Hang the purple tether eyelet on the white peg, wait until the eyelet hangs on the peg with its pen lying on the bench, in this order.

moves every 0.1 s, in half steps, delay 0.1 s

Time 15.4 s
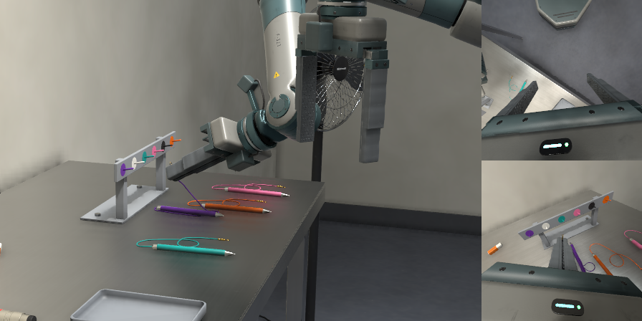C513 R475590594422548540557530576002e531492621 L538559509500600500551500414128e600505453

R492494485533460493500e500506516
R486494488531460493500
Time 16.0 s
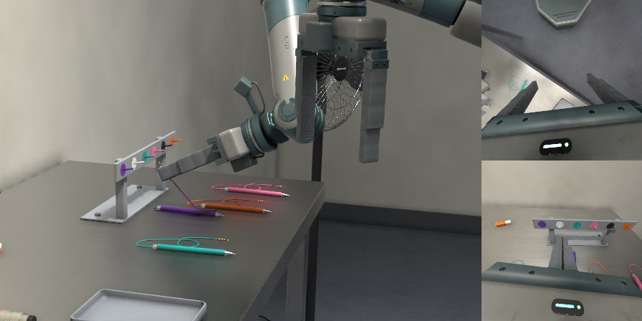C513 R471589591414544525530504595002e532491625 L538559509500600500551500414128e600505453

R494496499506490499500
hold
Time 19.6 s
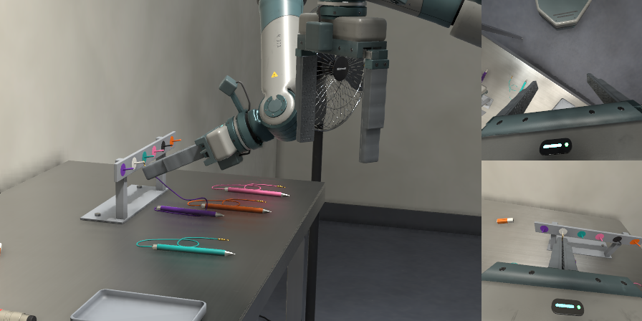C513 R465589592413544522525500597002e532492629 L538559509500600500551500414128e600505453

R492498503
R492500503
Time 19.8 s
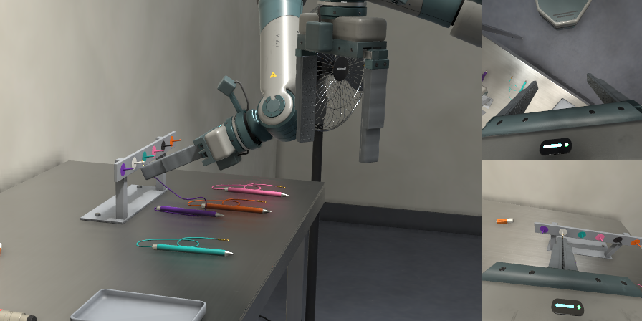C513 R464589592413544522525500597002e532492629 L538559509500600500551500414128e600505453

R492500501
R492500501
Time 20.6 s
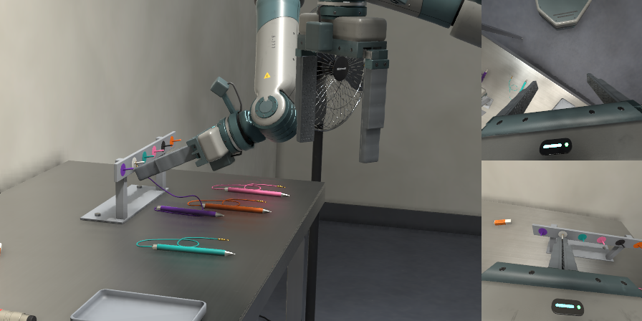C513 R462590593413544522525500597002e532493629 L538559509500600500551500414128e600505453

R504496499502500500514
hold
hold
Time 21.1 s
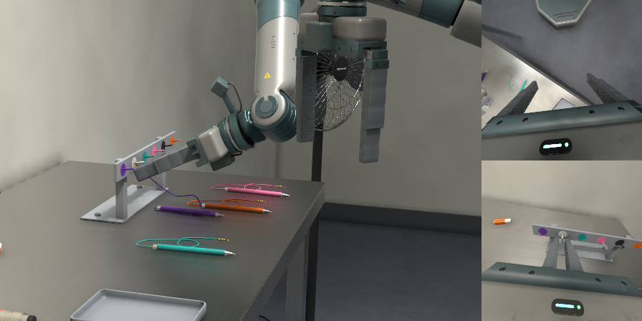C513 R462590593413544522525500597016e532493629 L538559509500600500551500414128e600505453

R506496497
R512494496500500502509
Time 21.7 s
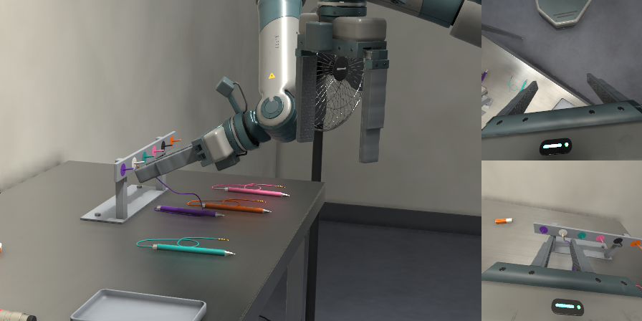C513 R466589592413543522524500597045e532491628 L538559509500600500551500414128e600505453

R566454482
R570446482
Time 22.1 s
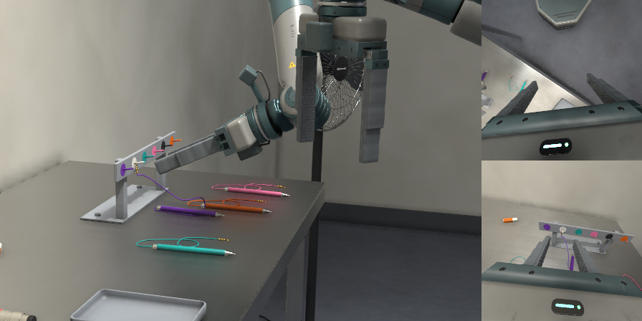C513 R478580588413543522524500597060e534485628 L538559509500600500551500414128e600505453

R549458487
R533470491
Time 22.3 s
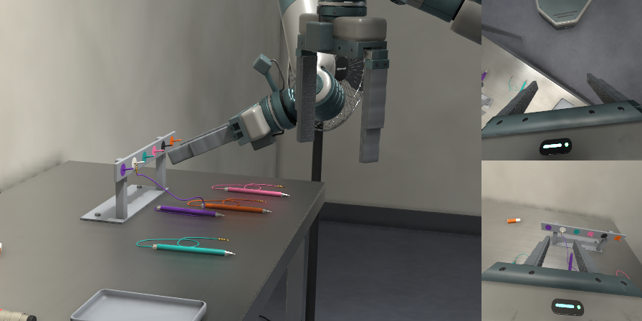C513 R481577587413543522524500597060e535483628 L538559509500600500551500414128e600505453

R520484497
R510492499
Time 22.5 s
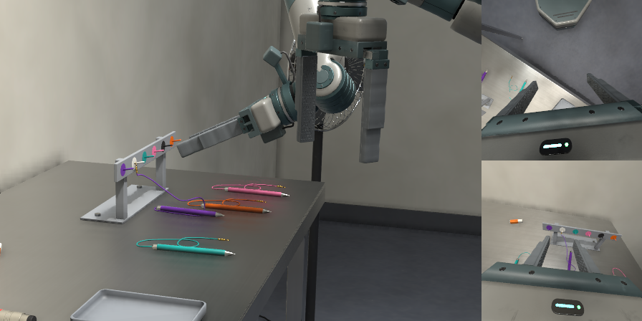C513 R484575587413543522524500597060e536482628 L538559509500600500551500414128e600505453

hold
hold
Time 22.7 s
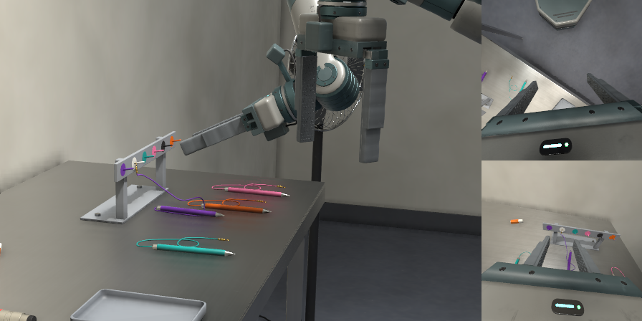C513 R484575587413543522524500597060e536482628 L538559509500600500551500414128e600505453

hold
hold
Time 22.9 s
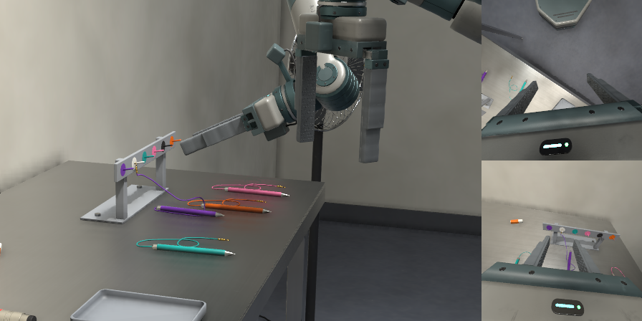C513 R484575587413543522524500597060e536482628 L538559509500600500551500414128e600505453

hold
hold
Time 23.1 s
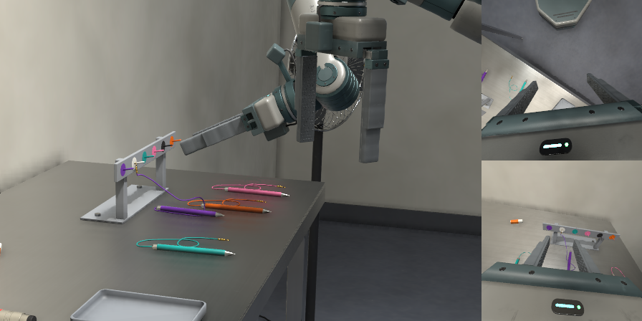C513 R484575587413543522524500597060e536482628 L538559509500600500551500414128e600505453

hold
hold
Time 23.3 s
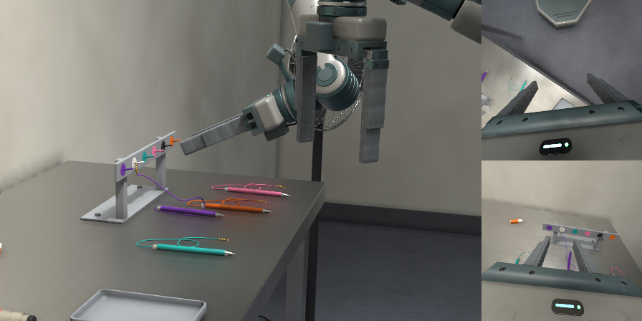C513 R484575587413543522524500597060e536482628 L538559509500600500551500414128e600505453

hold
hold
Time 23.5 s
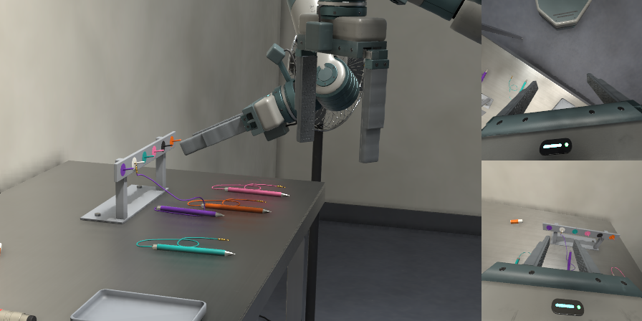C513 R484575587413543522524500597060e536482628 L538559509500600500551500414128e600505453

hold
hold
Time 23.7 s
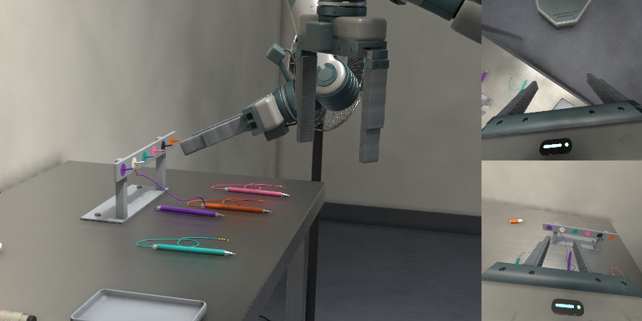C513 R484575587413543522524500597060e536482628 L538559509500600500551500414128e600505453

hold
hold
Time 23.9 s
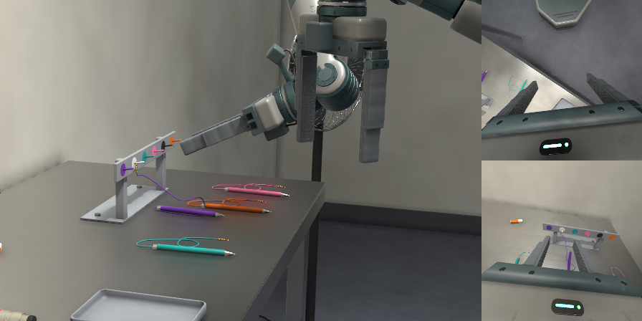C513 R484575587413543522524500597060e536482628 L538559509500600500551500414128e600505453

hold
hold
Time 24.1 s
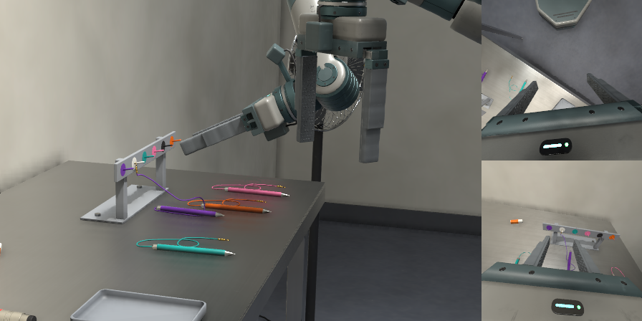C513 R484575587413543522524500597060e536482628 L538559509500600500551500414128e600505453

hold
hold
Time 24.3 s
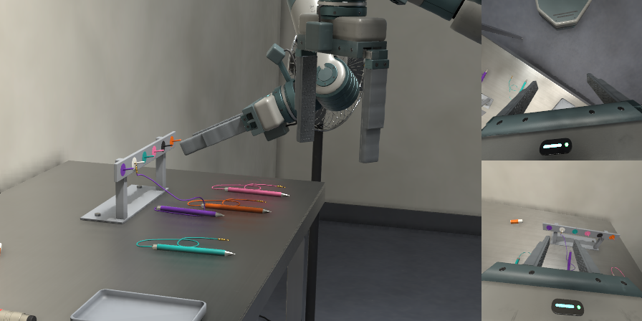C513 R484575587413543522524500597060e536482628 L538559509500600500551500414128e600505453

hold
hold
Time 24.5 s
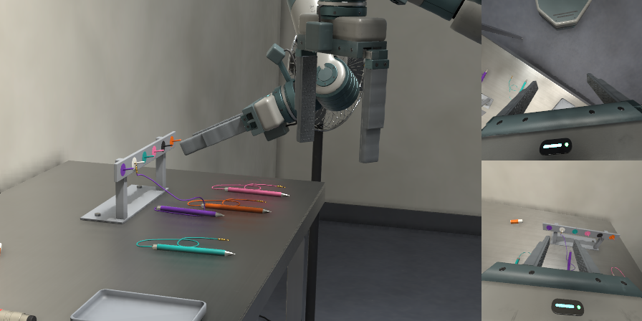C513 R484575587413543522524500597060e536482628 L538559509500600500551500414128e600505453

hold
hold
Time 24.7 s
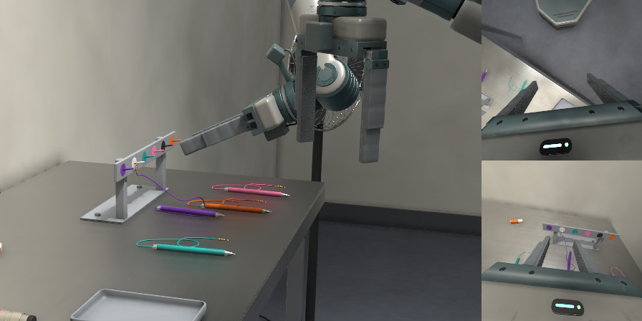C513 R484575587413543522524500597060e536482628 L538559509500600500551500414128e600505453

hold
hold
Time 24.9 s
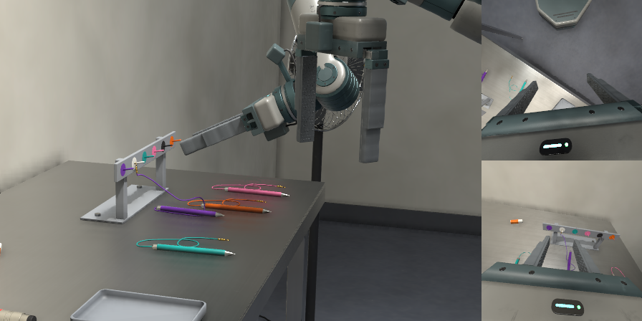C513 R484575587413543522524500597060e536482628 L538559509500600500551500414128e600505453

hold
hold
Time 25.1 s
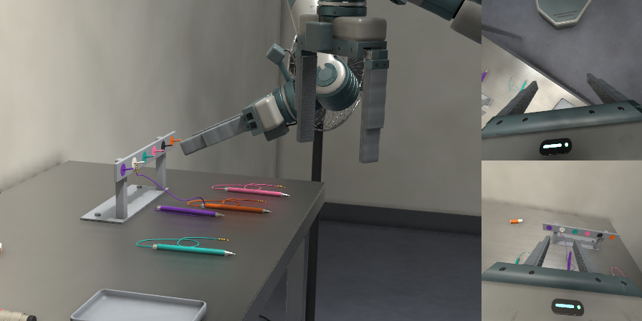C513 R484575587413543522524500597060e536482628 L538559509500600500551500414128e600505453

done
